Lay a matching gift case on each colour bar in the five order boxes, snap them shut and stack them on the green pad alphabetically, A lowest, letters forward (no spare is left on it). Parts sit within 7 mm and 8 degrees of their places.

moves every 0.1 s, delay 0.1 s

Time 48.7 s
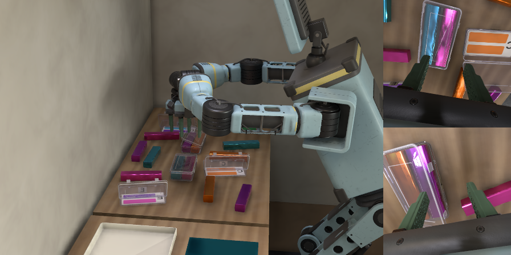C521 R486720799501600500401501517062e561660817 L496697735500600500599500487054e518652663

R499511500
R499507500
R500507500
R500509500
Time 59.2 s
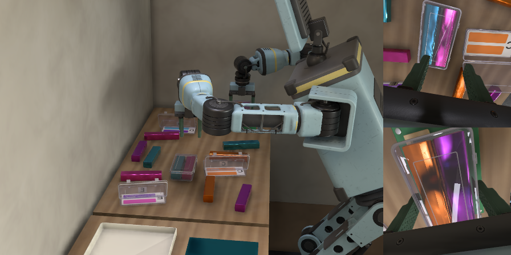C521 R557720864500600500599500487087e633656871 L496697735500600500599500487054e518651663

R501518500
R500512500
R500507500
hold
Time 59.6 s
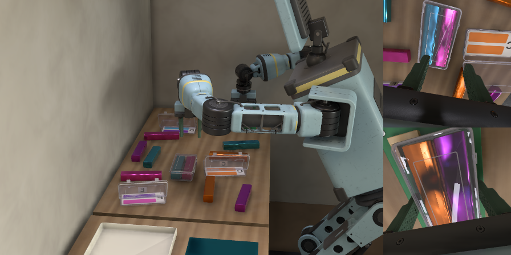C521 R558729864500600500599500487087e633658871 L496697735500600500599500487054e518651663

hold
R500501500
hold
R500500500
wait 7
R500500500500500500515
hold
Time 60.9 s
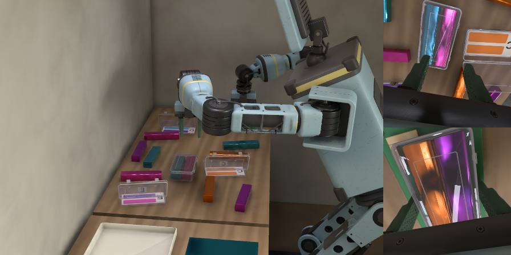C521 R558729864500600500599500487087e633658871 L496697735500600500599500487054e518651663

hold
hold
hold
R500497500
R500492500
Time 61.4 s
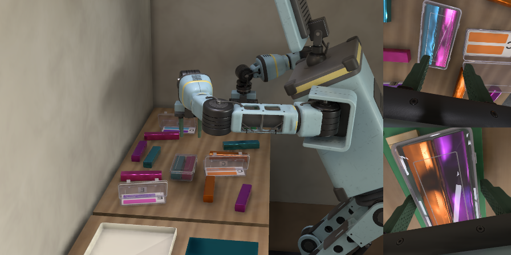C521 R558729864500600500599500487102e633658871 L496697735500600500599500487054e518651663

R499481499
R498468497
R494460491
R487458483
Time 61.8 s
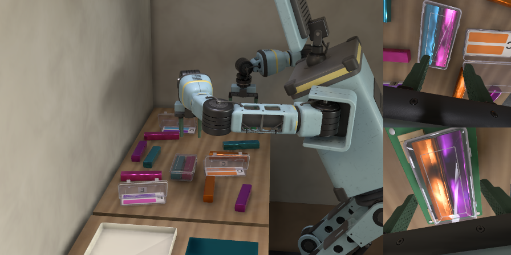C521 R557719864500600500599500487102e634657871 L496697735500600500599500487054e518651663

R479464473
R474472466
R471478462e464490493
R471482461e461488490
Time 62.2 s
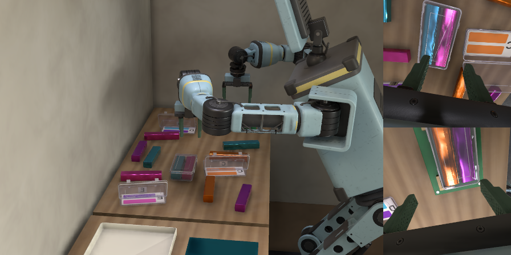C521 R548704851500600500599500487102e625653870 L496697735500600500599500487054e518651663

R473485464
R476488469
R482491477
R489494485
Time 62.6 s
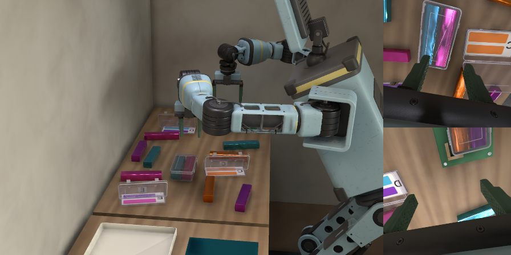C521 R537698837500600500599500487102e610650866 L496697735500600500599500487054e518651663

R494497492
hold
hold
hold
B500500504
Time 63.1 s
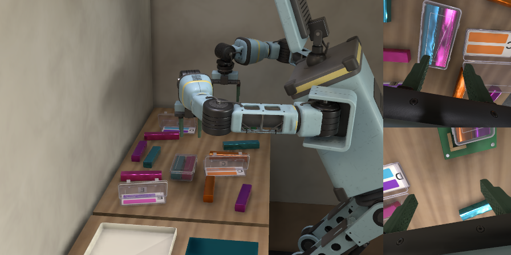C521 R535697834500600500599500487102e605649864 L496697735500600500599500487054e518651663

B499502514
B498504528
B497505542
B496506553
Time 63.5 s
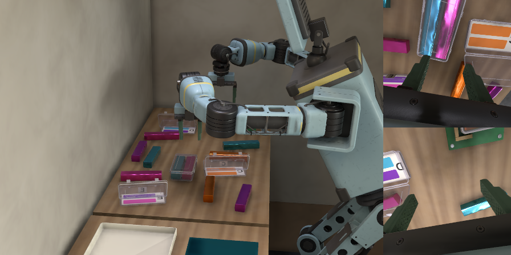C521 R529697827500600500600500493102e600649862 L496697726500600499600500492054e521651657

B496508563
B495509569
B495509574
B494509575
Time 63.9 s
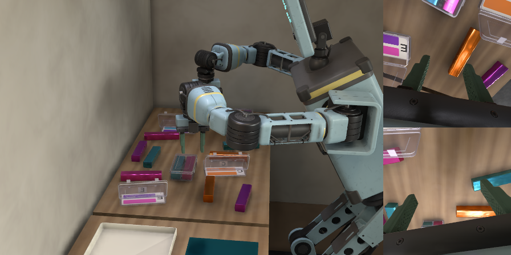C521 R511697800500600500599500512102e576649849 L499697695500600500599500512054e535651634

B494509572
B495508568
B496507562
B497506552
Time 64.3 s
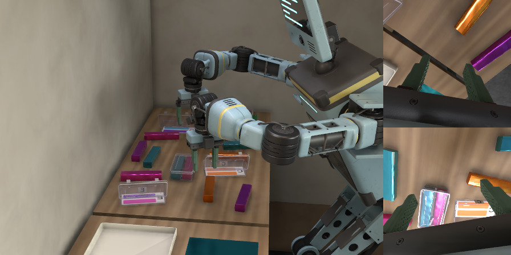C521 R500697771500600500595500531102e551649829 L508697665500600500595500531054e559651609

B497505540
B498503527
B499502513
hold
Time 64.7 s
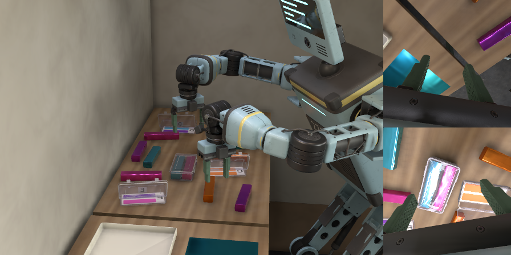C521 R496697751500600500590500543102e539649815 L517697647500600500591500543054e574651598

hold
hold
hold
hold
R500499500
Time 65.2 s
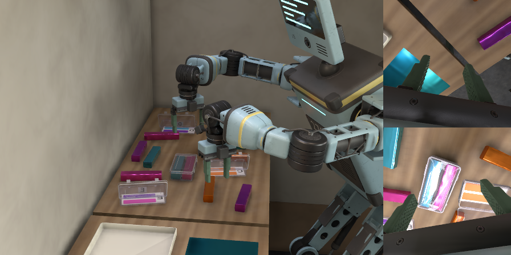C521 R495697750500600500590500543102e538649814 L517697646500600500590500543054e575651598

R500500500
R500512500
R500525500500500500506
R500533500
R499534499500502500500
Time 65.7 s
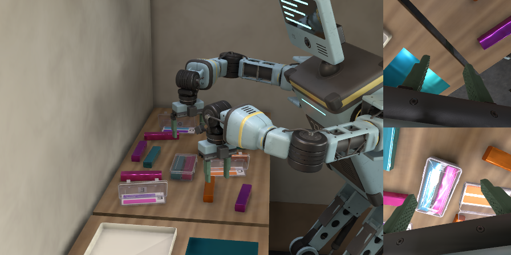C521 R495704750500600500590500543108e538651814 L517697646500600500590500543054e575651598

R499530497500506500500
R498524494500509500500
R497517492500510500500
R497511491500511501500
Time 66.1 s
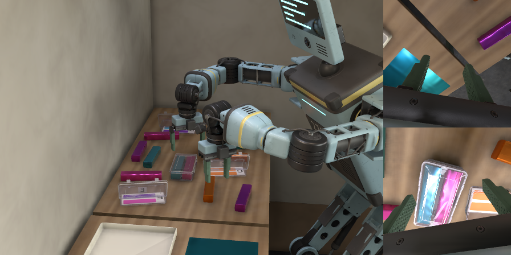C521 R495716748501600500594499534108e538656813 L517697646500600500590500543054e575651598

R497505491500512501500
R497503492500512500500
R496501492500512500500
R497501491500512500500e495497491
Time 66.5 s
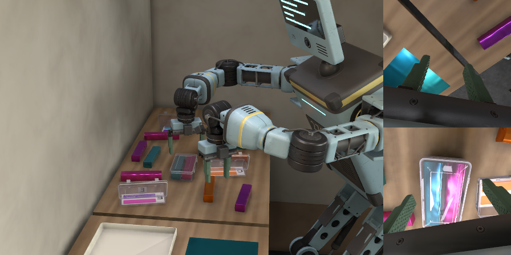C521 R493718745500600500599500517108e536658810 L517697646500600500590500543054e575651598

R497500491500512500500
R497499492500512500500
R497499492500512500500
R497500492500511500500
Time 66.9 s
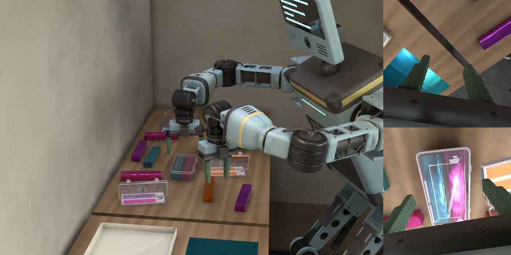C521 R492718741500600500600500499108e534657806 L517697646500600500590500543054e575651598

R497500494500508500500
R498500496500505500500
R499500498500503500500
hold
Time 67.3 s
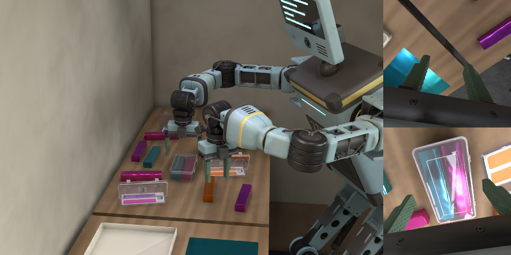C521 R491718738500600500599500488108e532657804 L517697646500600500590500543054e575651598

hold
R501504498
R501509495
R501517494500499501500
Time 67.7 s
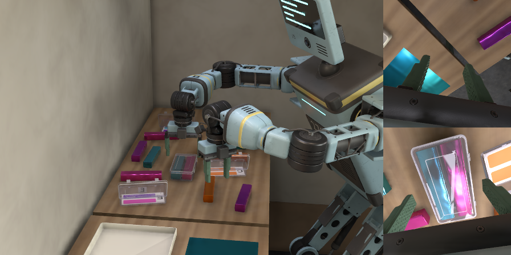C521 R491719738500600500599500487108e532658803 L517697646500600500590500543054e575651598

R501522495
R501521498
R500517500
R500512500
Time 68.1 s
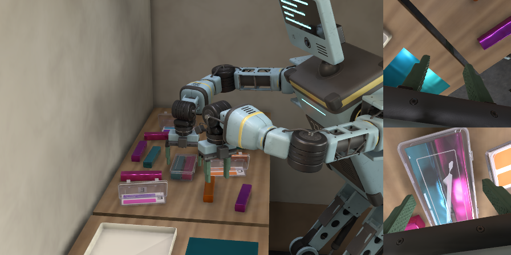C521 R491727736500600500599500488108e532661801 L517697646500600500590500543054e575651598

R500508500
hold
hold
R500500500500500500476
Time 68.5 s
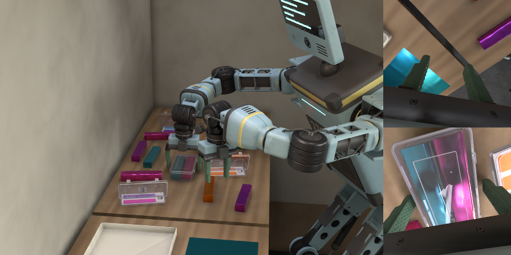C521 R491731736500600500599500488108e532663801 L517697646500600500590500543054e575651598

hold
hold
hold
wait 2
R500493501
